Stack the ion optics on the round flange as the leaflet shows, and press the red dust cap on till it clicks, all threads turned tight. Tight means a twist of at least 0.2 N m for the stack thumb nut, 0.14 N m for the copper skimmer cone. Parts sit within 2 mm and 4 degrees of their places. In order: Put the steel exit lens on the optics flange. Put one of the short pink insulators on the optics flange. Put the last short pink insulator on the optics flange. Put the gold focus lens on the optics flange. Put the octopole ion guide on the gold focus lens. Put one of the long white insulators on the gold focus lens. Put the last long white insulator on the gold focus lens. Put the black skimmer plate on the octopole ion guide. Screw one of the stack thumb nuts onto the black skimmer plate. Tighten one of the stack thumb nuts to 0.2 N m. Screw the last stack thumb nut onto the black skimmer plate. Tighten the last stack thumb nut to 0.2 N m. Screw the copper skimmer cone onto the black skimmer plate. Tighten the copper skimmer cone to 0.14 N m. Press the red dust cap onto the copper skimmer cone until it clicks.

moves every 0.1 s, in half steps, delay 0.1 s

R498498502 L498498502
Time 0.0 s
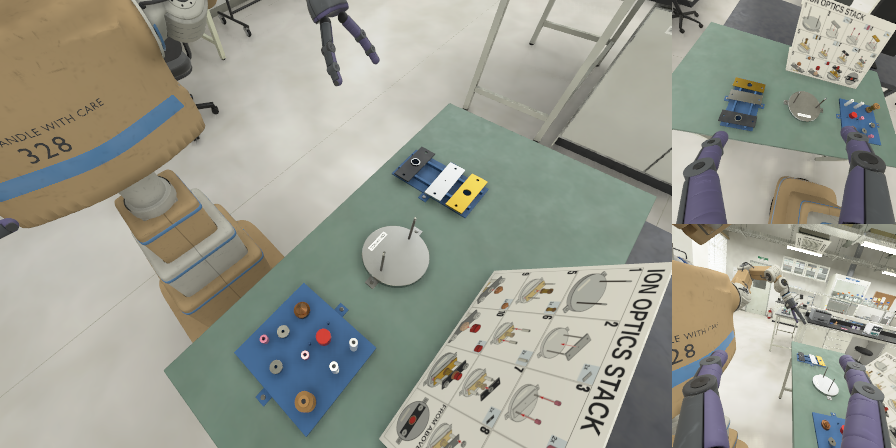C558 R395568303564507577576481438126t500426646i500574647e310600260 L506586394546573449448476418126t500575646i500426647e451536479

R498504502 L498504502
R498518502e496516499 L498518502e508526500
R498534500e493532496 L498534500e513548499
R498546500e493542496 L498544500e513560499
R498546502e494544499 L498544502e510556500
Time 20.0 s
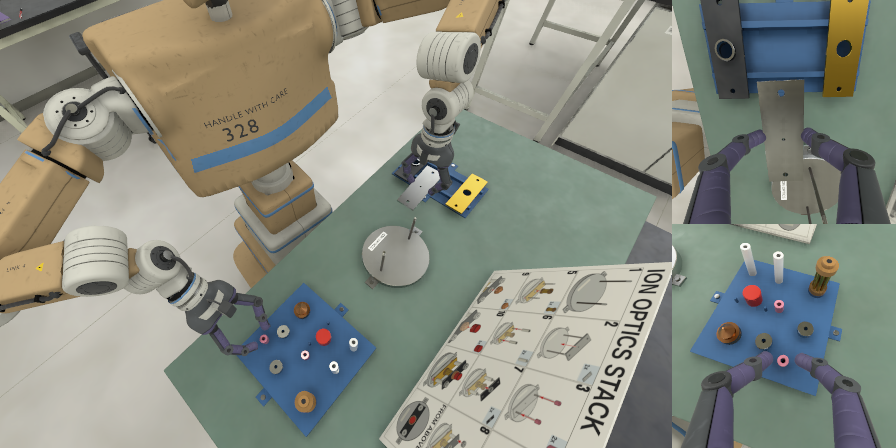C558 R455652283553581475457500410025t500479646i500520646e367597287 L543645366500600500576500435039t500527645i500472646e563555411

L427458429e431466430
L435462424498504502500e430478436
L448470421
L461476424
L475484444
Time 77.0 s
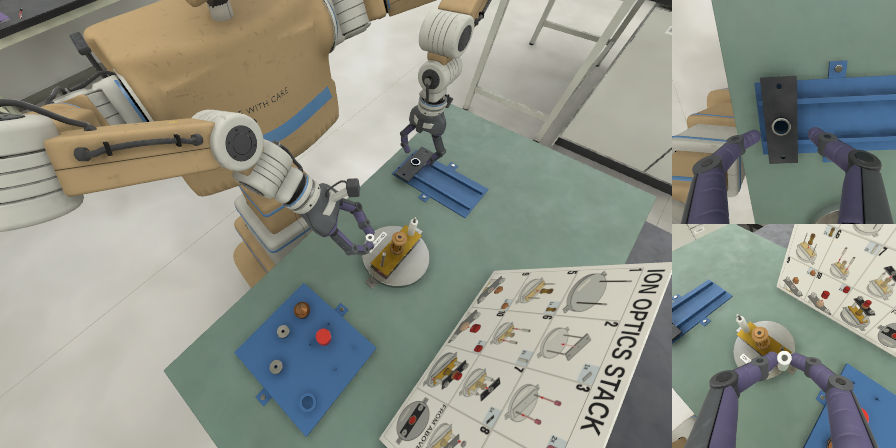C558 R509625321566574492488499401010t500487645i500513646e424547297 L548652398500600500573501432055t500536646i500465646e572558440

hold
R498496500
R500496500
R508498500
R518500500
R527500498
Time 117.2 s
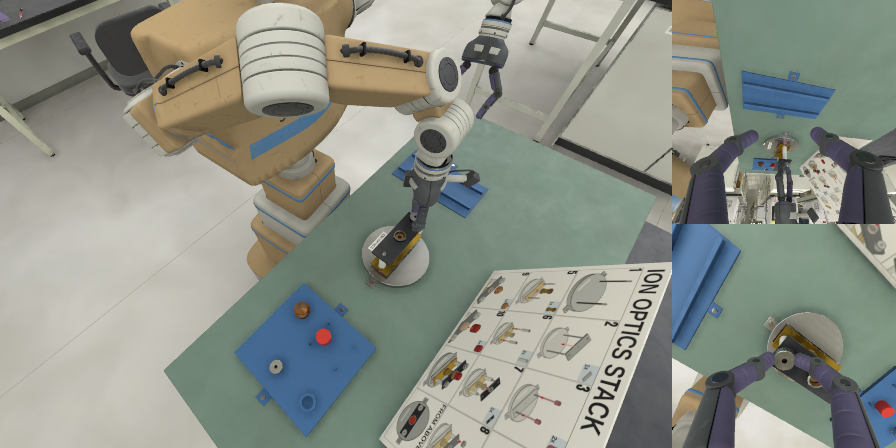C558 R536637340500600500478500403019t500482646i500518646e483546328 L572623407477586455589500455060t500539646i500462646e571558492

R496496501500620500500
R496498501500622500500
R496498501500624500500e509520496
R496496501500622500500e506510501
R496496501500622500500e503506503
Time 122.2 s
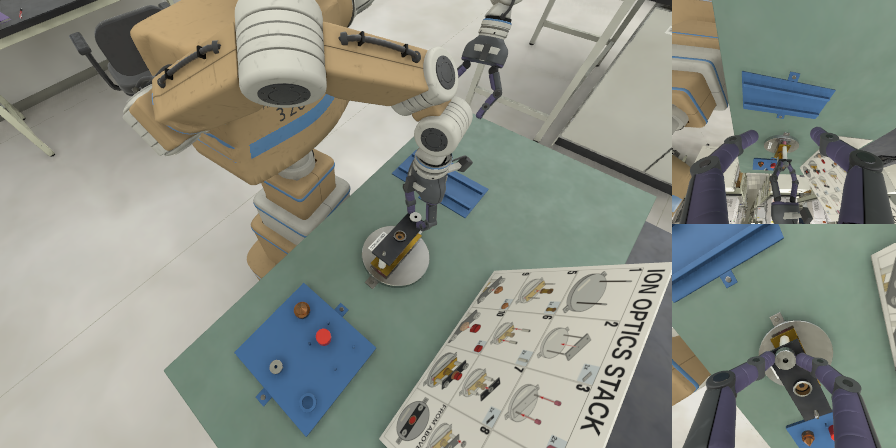C558 R536637340500600500524500403022t500482646i500521647e483544330 L572623407477586455589500455060t500539646i500462646e571558492

R496498499500618500500t500512495i500482493
R496496499500618500500t500513495i500482493
R496496499500616500500
R496498499500614500500
R496496501500614500500
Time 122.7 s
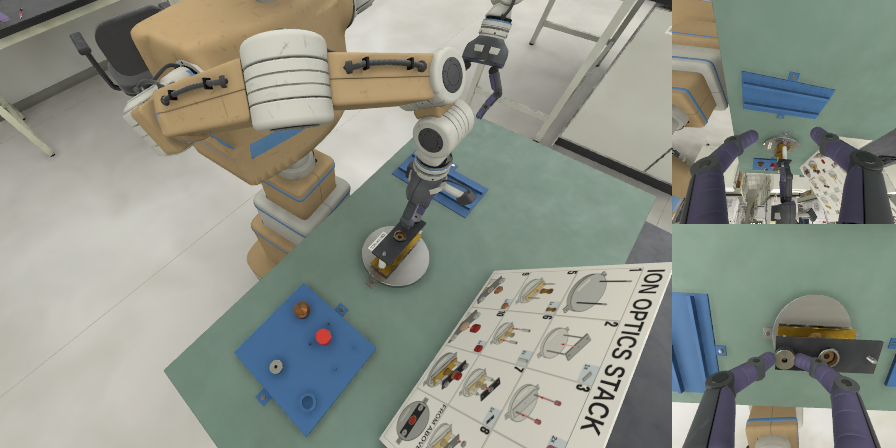C558 R536637340500600500426500432019t500483646i500518646e484550326 L572623407477586455589500455060t500539646i500462646e571558492

R496496501500614502500e507512504
R496498501500616502500e503502507
R494496501500614500500e503498507
R494496501500616500500
R496496501500616500500e505504505
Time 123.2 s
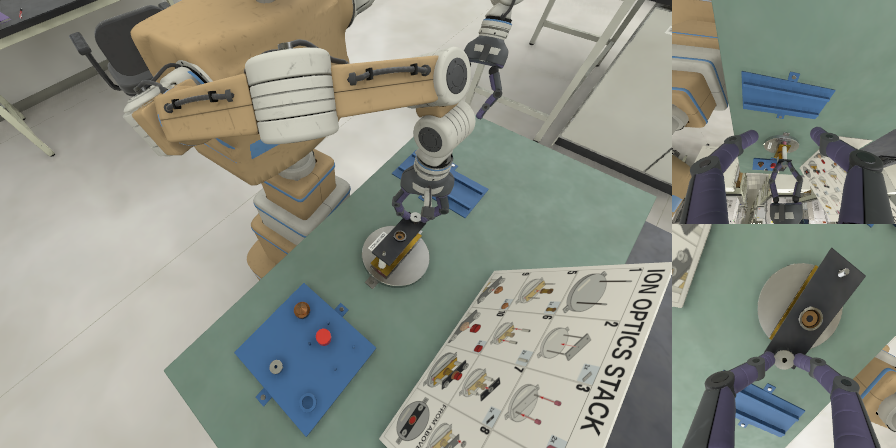C558 R536637340500600500405500531019t500482646i500518646e485552325 L572623407477586455589500455060t500539646i500462646e571558492

R496496501500616500500e502496509
R494496501500614500500e502496509
R496496501500614500500e503504505
R496496501500616500500e505504505
R496496501500616500500e503502505
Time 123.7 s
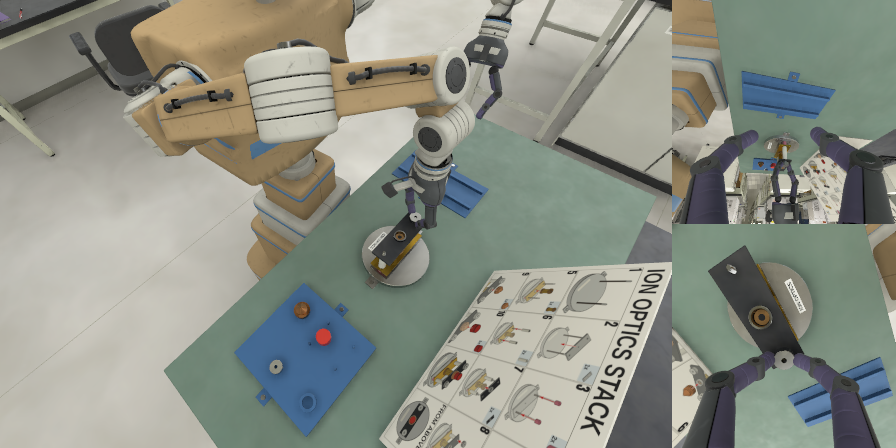C558 R536637340500600500481500598019t500482646i500518646e485552325 L572623407477586455589500455060t500539646i500462646e571558492

R496496501500614500500e503506503
R496496501500614500500e503506503
R496496501500608498500e501498504
R496496501500568498500
hold
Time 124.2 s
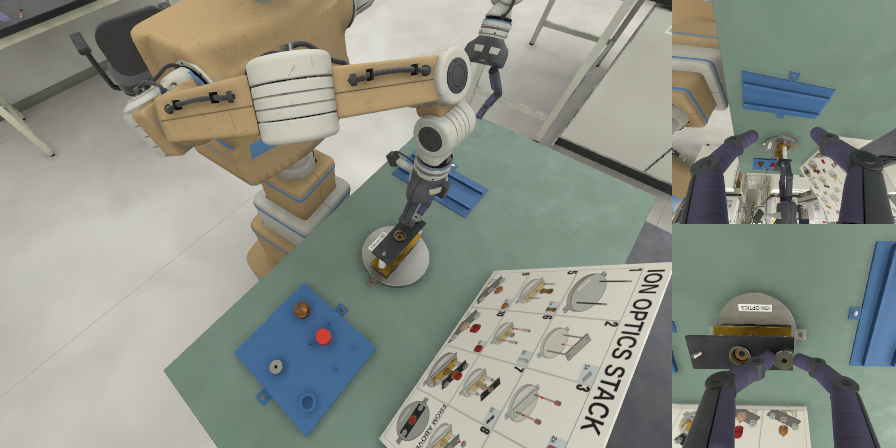C558 R536637340500600500575500566019t500482646i500518646e485552325 L572623407477586455589500455060t500539646i500462646e571558492

hold
hold
Rt500521490i500473487
R496496501500506500500t500528485i500463479
R496496501500532500500t500529485i500462478
R498496502500558500500e503502505
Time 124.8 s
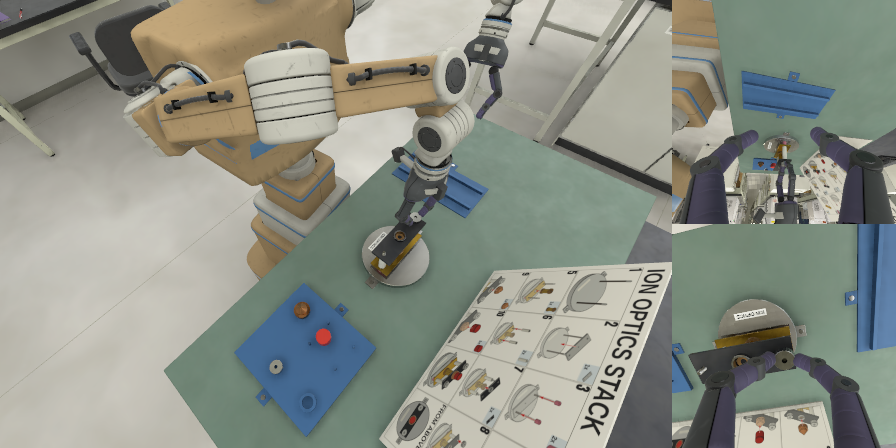C558 R536637340500600500583500556018t500483645i500518646e485552325 L572623407477586455589500455060t500539646i500462646e571558492

R498496502500572500500
R498496502500572498500e502500502
R498496502500572498500
R498496502500570500500e503506503
R498496502502568500500
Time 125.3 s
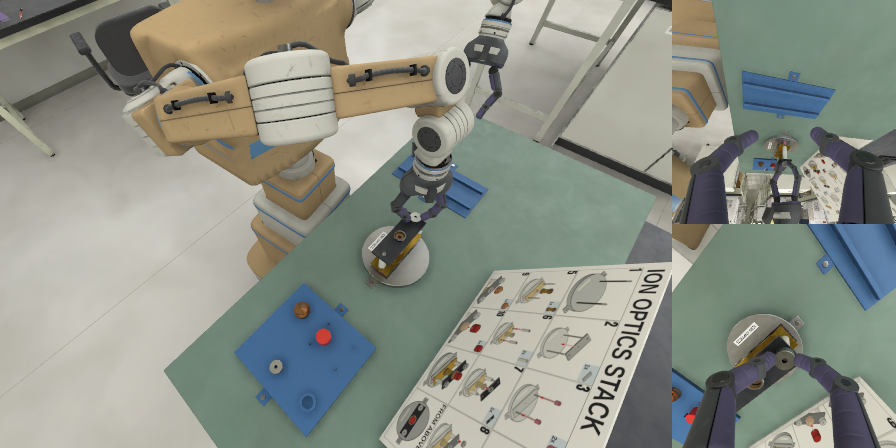C558 R536637340500600500600500500018t500483645i500518646e485553325 L572623407477586455589500455060t500539646i500462646e571558492

R498496502500566498500e502504500
R496496501500562498500
R496496501500554500500
R498496500500532500500e503502505
hold
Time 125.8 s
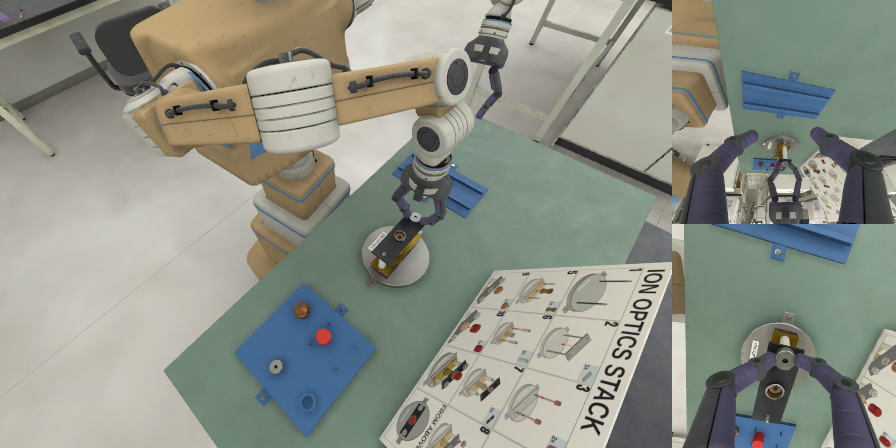C558 R536637340500600500584500446018t500484645i500518646e486554324 L572623407477586455589500455060t500539646i500462646e571558492

R498496502500504500500
hold
hold
Rt500521490i500470485
Rt500507497i500489496
R496496499t500499500i500501500
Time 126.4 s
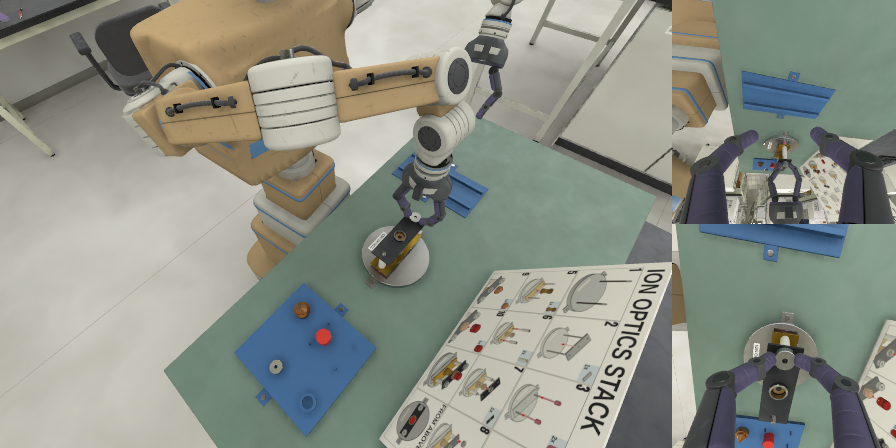C558 R536637340499600500582500442018t500483645i500518646e486554325 L572623407477586455589500455060t500539646i500462646e571558492

Rt500497500i500503500
Rt500497500i500503500
hold
hold
Rt500498500
R498498500500492500500t500497500
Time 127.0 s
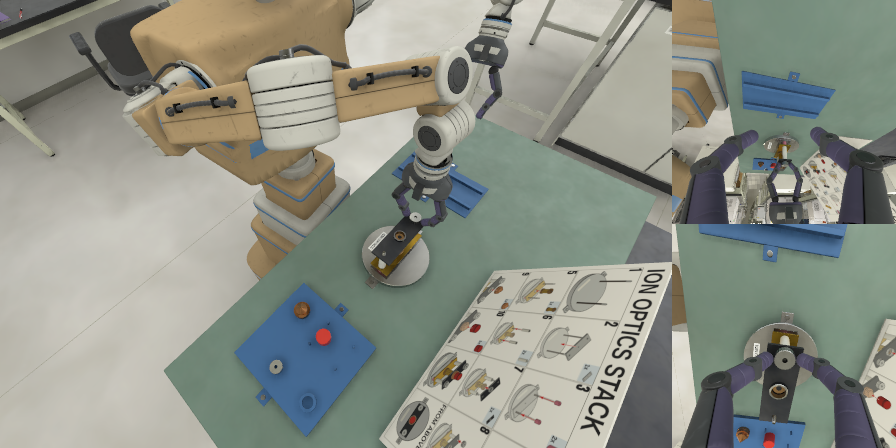C558 R536637340500600500581500442027t500479646i500522646e485554324 L572623407477586455589500455060t500539646i500462646e571558492

R496498499500452498500i500501500
R496496499500408498500
R496496499500388500500
R498498500500390500500t500504500i500496500e498478520
R496498501500430500500
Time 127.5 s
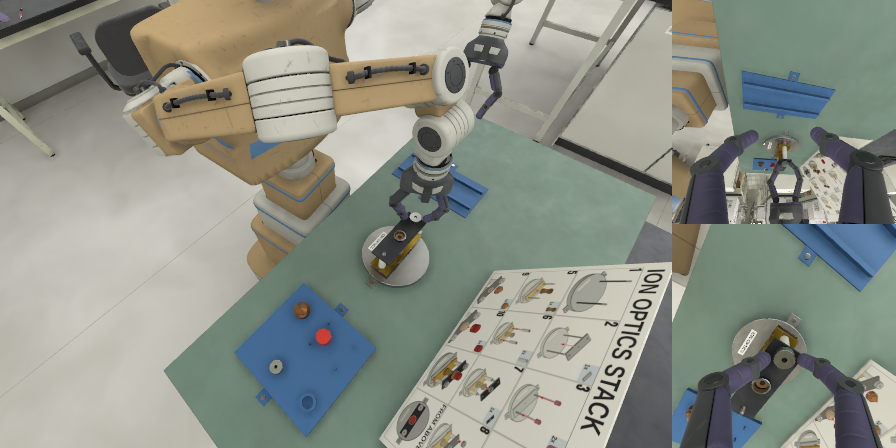C558 R536637340500600500600500494030t500476646i500523646e485551325 L572623407477586455589500455060t500539646i500462646e571558492

R496496499500472500500t500504500
Rt500504500i500496500
R496498499t500499500i500496500
Rt500501500i500499500
Rt500512496i500483494
Rt500523490i500468484
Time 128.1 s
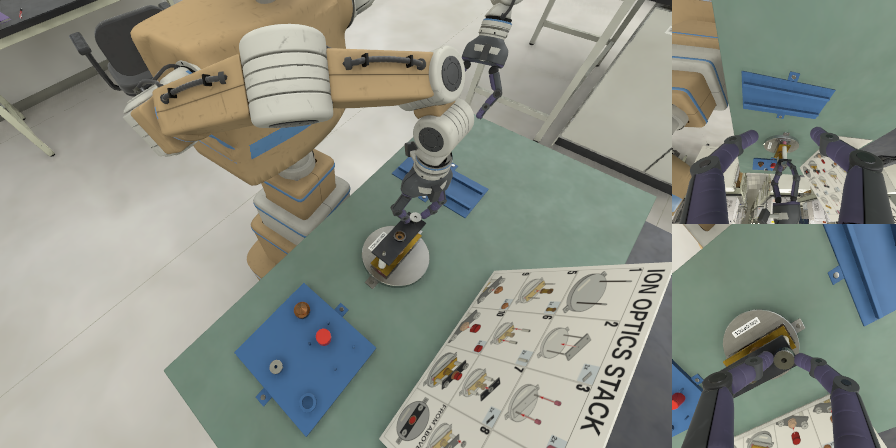C558 R536637340500600500597500525022t500480646i500519647e484549327 L572623407477586455589500455060t500539646i500462646e571558492

R496498499500504500500t500529484i500459474
R496498499500526500500t500528485i500461476
R496498499500550500500i500460476
R496496499500558500500t500528486
R496496499500560500500t500528485i500459475
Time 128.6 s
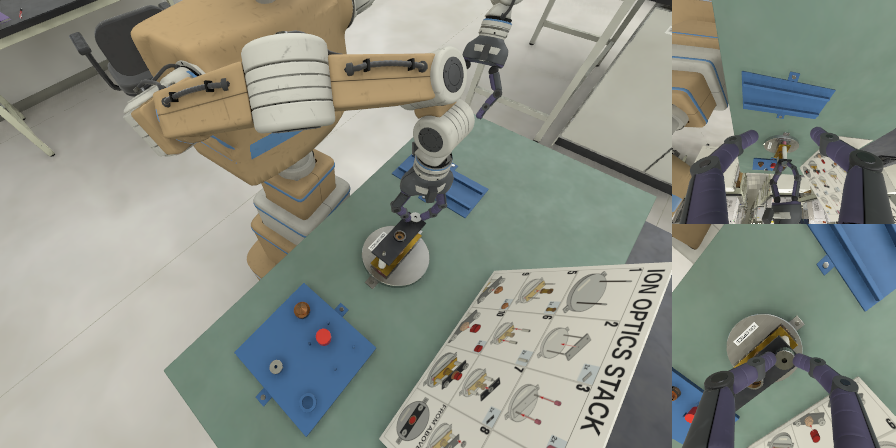C558 R536637340500600500600500501018t500483645i500517646e484550326 L572623407477586455589500455060t500539646i500462646e571558492

R496498501500558500500
R496498501500558500500
R496496499500552500500
R494496499500546500500
R493498494498528500500
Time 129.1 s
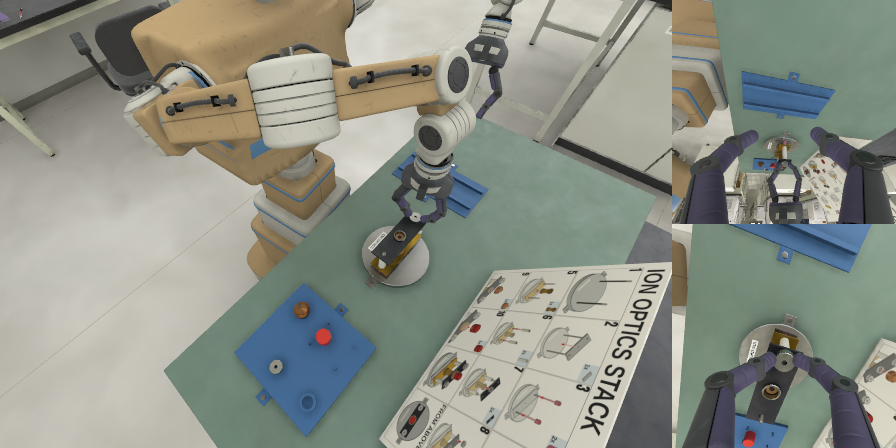C558 R537637341500600500589500454017t500483645i500517646e485553325 L572623407477586455589500455060t500539646i500462646e571558492

R491498492498512500500
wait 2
Rt500521491i500468484
Rt500507497i500488496
Rt500499500i500501500
Rt500497500i500502500
